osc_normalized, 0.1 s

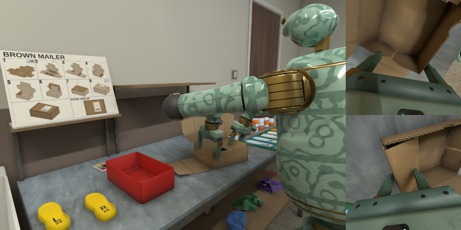R 489 -88 73, 27 27 -93, 8 95 30, 53. L 482 108 78, 17 0 -99, -98 -6 -17, 110. Base. Camera -213 759 422, 83 -54 -17, -55 -84 -2

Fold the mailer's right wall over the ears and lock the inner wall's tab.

[0.004, 0.001, -0.047, -0.147, -0.012, -0.033, 0.15, 0.000, 0.000, 0.000, 0.000, 0.000, 0.000, -0.99, 0.000, 0.000, 0.000]
